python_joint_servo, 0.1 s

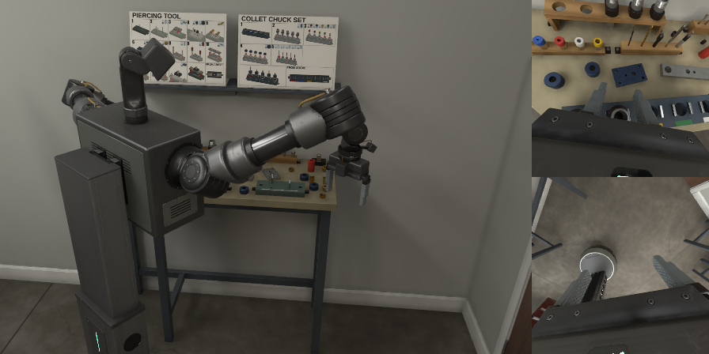R joints -33 131 31 111 -69 27 139, 452 -443 317, 0 0 -100, 0 -100 0, 110. L joints 89 75 -117 125 -43 -53 -36, 478 486 115, 61 25 -75, 38 -92 0, 47. Torso joints 867. Base. Camera -646 -1126 1032, 65 60 -46, 68 -73 1
right.servo_j([-0.576, 2.278, 0.545, 1.938, -1.200, 0.479, 2.418])
right.gripper.move(0.110)
left.servo_j([1.554, 1.317, -2.042, 2.178, -0.749, -0.924, -0.623])
left.gripper.move(0.047)
torso.move(0.867)
base.move(0.000, 0.000, 0.000)

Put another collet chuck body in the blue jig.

right.servo_j([-0.574, 2.280, 0.545, 1.936, -1.202, 0.482, 2.416])
left.servo_j([1.579, 1.305, -2.010, 1.990, -0.689, -0.765, -0.760])
torso.move(0.865)
